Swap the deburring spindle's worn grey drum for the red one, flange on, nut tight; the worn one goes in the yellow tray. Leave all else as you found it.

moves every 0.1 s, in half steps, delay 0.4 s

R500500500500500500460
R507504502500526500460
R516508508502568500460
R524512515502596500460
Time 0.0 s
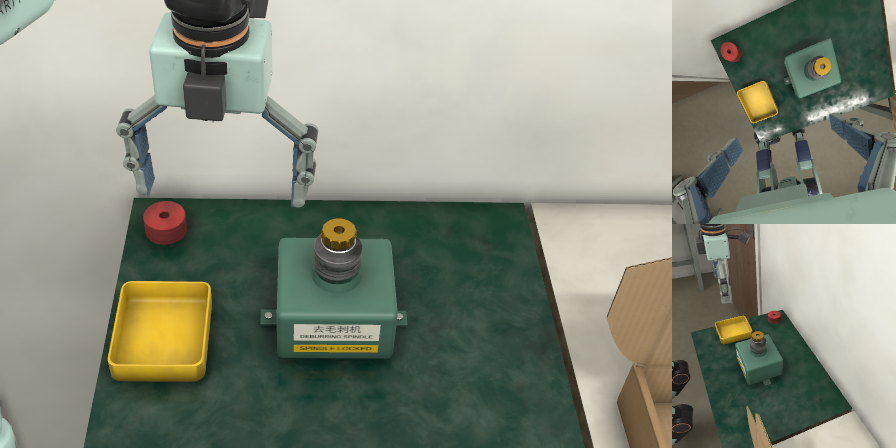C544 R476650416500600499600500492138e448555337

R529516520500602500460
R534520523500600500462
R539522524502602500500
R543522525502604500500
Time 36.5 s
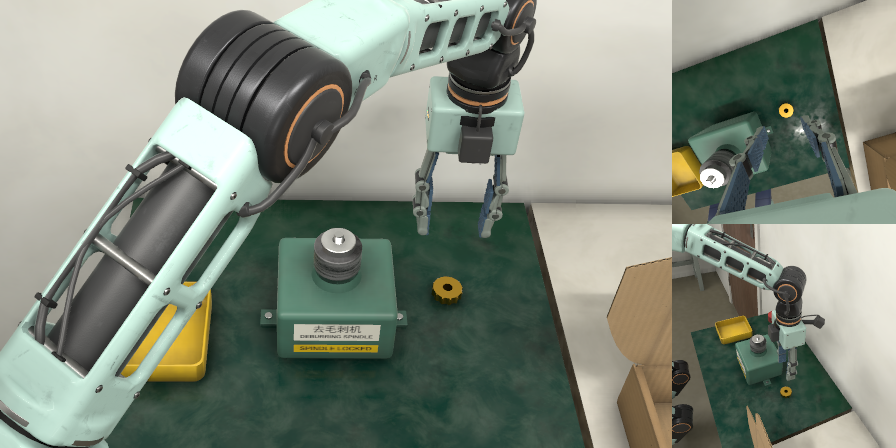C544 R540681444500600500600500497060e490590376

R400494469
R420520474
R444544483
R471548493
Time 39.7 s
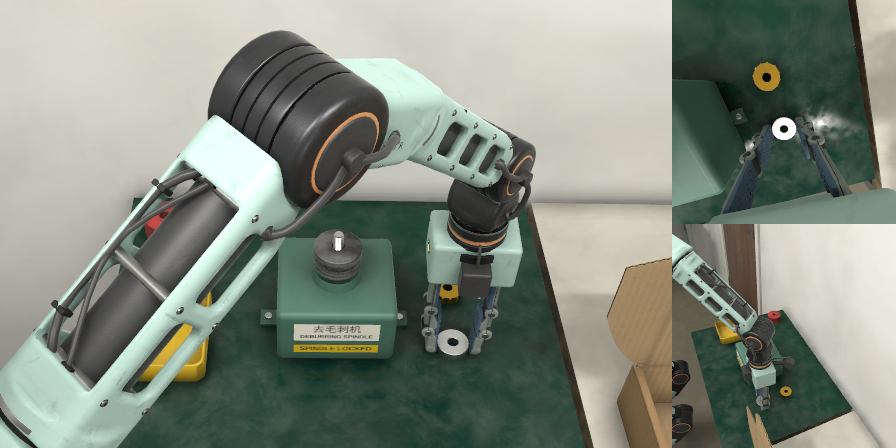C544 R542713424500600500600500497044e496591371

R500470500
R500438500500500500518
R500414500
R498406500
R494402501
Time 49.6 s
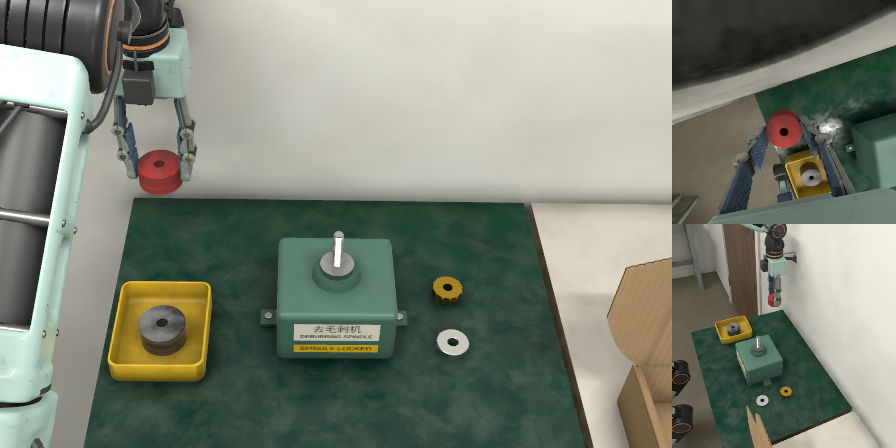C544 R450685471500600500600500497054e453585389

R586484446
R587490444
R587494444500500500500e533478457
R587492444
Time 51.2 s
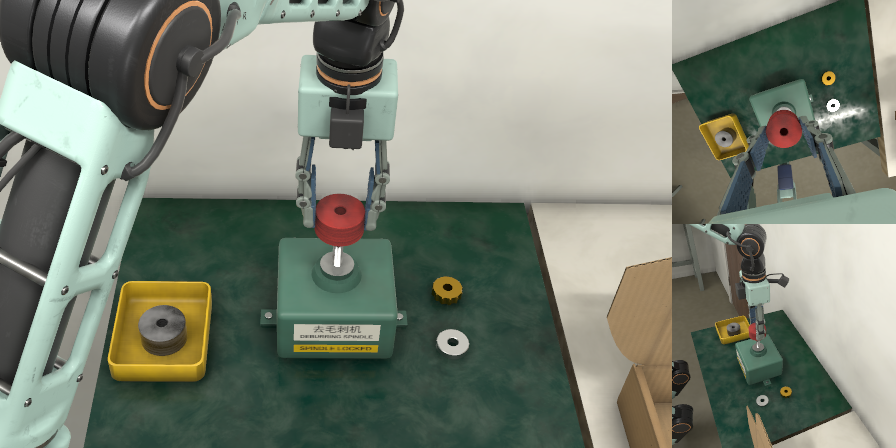C544 R506671434500600500600500497054e471567360

R498502500
R498506500
R500510498
R500510498
R500510500
R500510500
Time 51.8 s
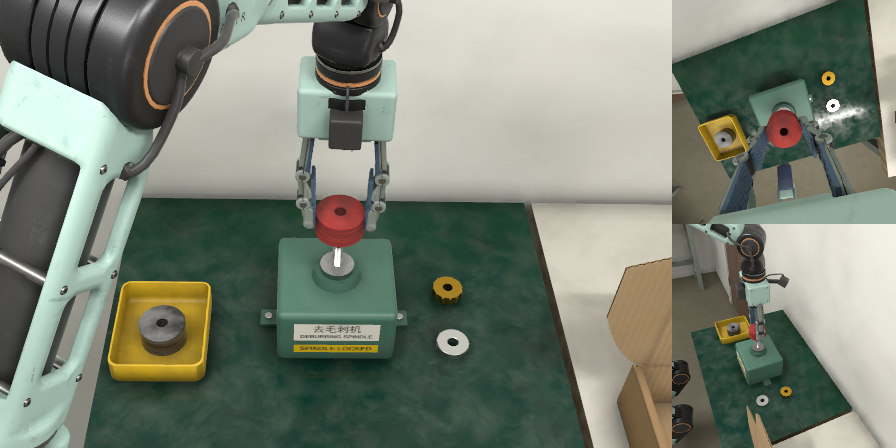C544 R506671434500600500600500497054e471567361

hold
R500502500
hold
hold
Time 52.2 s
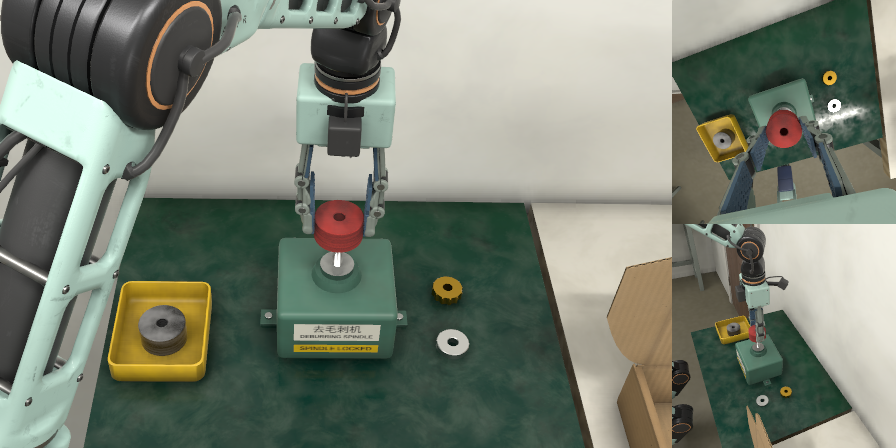C544 R506673434500600500600500497054e471568361

R500522500
R500544500
R500550500
R500538500
R500524500
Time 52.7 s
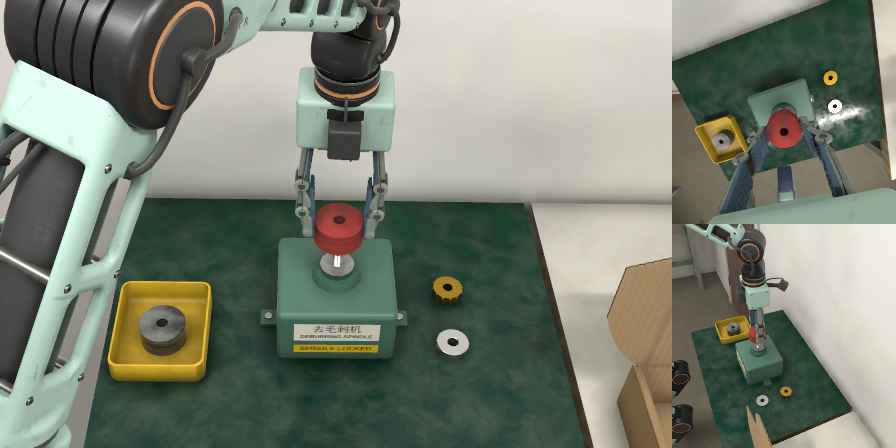C544 R506674434500600500600500497054e471568361

R500512500500500500516
hold
hold
R500500500
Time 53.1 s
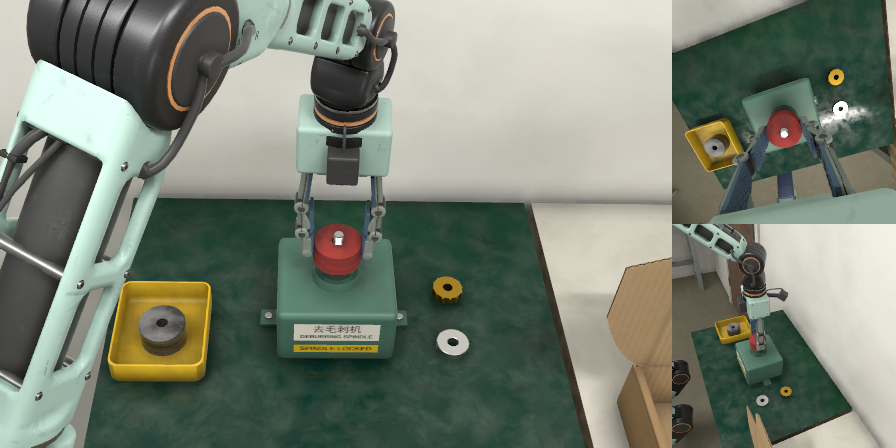C544 R506683434500600500600500497054e473570364

hold
hold
R500472500
R504442499500500500493
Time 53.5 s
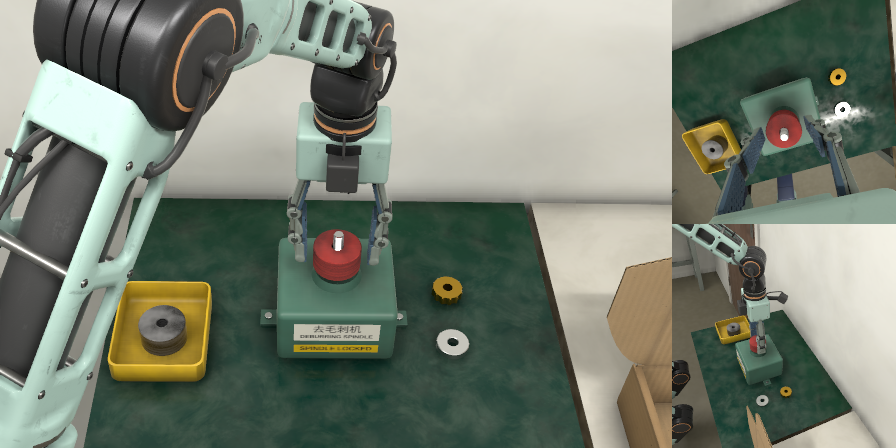C544 R506685434500600500600500497070e474571365

R517424496
R535432490
R564458484
R586488479
R595506477
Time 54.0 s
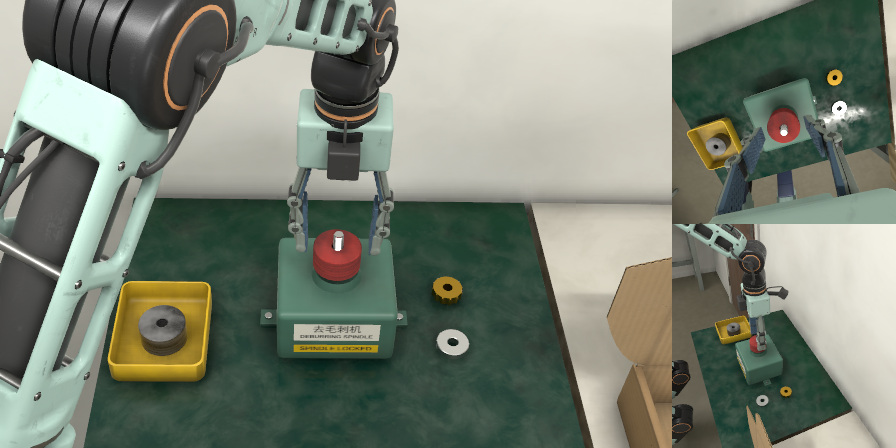C544 R506679434500600500600500497070e472569363

R593514477
R587534477500500498500
R577554479
R554574487
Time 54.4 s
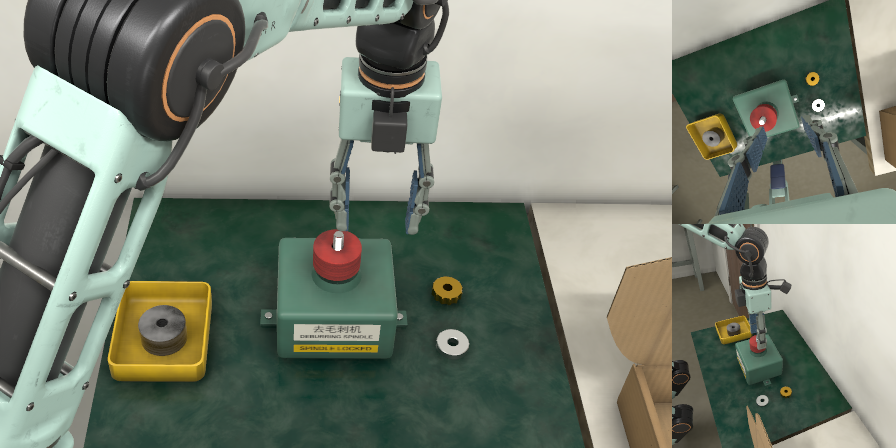C544 R519669430500600500600500497063e476569360

R533588492
R516598496e532534515
R504594499
R500582500
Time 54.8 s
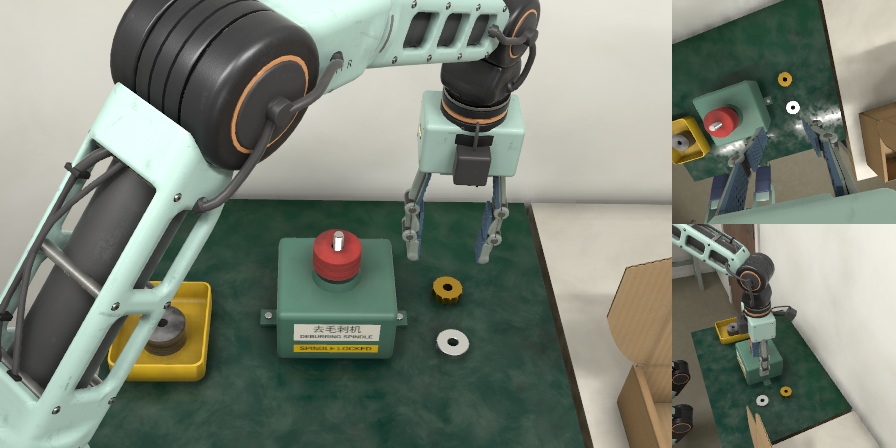C544 R538676425499600500600501497063e486576362

R499566502
R500538500
R500514500
R500504500
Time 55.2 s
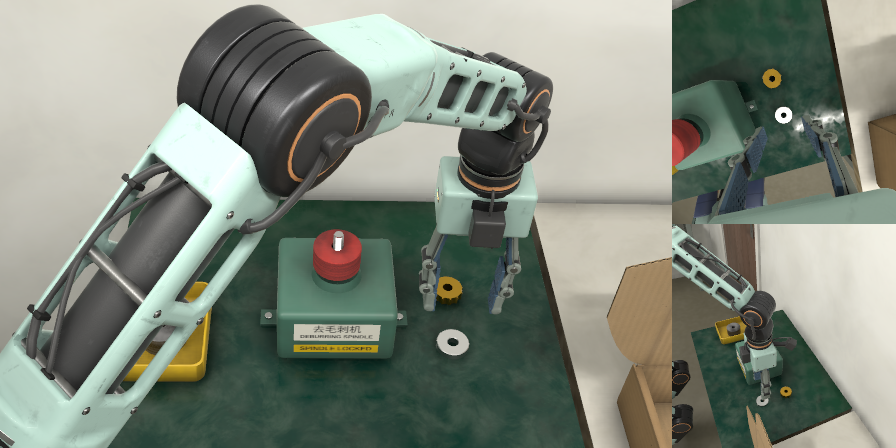C544 R543696424500600500600500497063e493583366

hold
hold
hold
R500516500
